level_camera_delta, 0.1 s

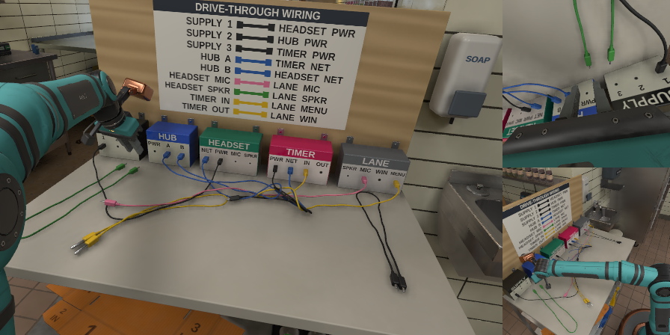R -320 406 869, 19 86 46, -93 1 37, 26. Base. Camera 490, 3 46 89, 100 -6 0

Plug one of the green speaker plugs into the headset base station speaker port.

R487522500501501501500 B500500500
